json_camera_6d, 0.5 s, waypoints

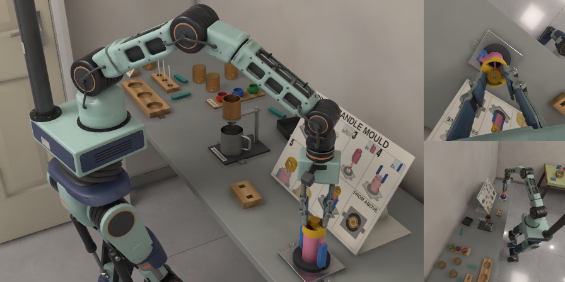R 254 187 1444, 3 85 52, -98 -8 20, 35. Base. Camera 1078, -2 -85 -53
{"arm": {"position": [0.254, 0.187, 1.444], "rotation": [-0.209, 0.519, -0.829, -0.977, -0.082, 0.196], "gripper": 0.035}, "base": [0.000, 0.000, 0.000]}

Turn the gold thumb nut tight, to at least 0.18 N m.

{"arm": {"position": [0.256, 0.186, 1.443], "rotation": [0.727, 0.339, -0.597, -0.686, 0.413, -0.600], "gripper": 0.035}, "base": [0.000, 0.000, 0.000]}
